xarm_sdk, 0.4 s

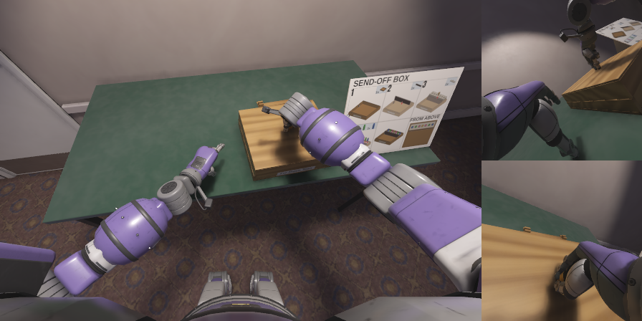R 556 -178 884, 6 0 -100, 90 -44 5, 4, tips 16 37 123, 23 53 124, 5 60 124, -10 44 56. L 424 80 865, 53 -21 -82, -76 31 -58, 62, tips 15 5 125, 15 -99 125, 6 -43 74, -10 -40 66. Base. Head 0 58. Camera 75 0 1418, 53 0 -85, 0 -100 0
right.set_servo_cartesian([556.3, -178.2, 884.4, 177.1, -1.3, 64.1])
right.set_gripper_position(38)
right.move_thumb(16.5, 36.8, 122.5)
right.move_index(23.0, 52.7, 123.7)
right.move_middle(5.1, 59.5, 124.1)
right.move_ring(-10.1, 43.5, 55.9)
left.set_servo_cartesian([424.3, 80.4, 864.6, -144.9, 0.1, -112.0])
left.set_gripper_position(545)
left.move_thumb(15.0, 5.4, 124.5)
left.move_index(15.1, -99.1, 125.3)
left.move_middle(6.2, -43.1, 73.9)
left.move_ring(-10.0, -40.2, 65.6)
base.move(0.0, 0.0, 0.0)
head.move(-0.1, 58.0)

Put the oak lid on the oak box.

right.set_servo_cartesian([555.7, -177.7, 874.7, 177.3, -1.4, 64.1])
right.set_gripper_position(0)
right.move_thumb(16.1, 54.8, 115.4)
right.move_index(21.4, 46.8, 121.0)
right.move_middle(5.5, 47.1, 118.5)
right.move_ring(-10.1, 43.6, 55.9)
left.set_servo_cartesian([424.4, 80.3, 864.2, -144.9, 0.1, -112.0])
left.set_gripper_position(542)
left.move_thumb(15.1, 5.2, 124.6)
left.move_index(15.0, -99.2, 125.3)
left.move_middle(6.2, -43.1, 73.8)
left.move_ring(-10.0, -40.2, 65.5)
base.move(0.0, -0.1, 0.0)
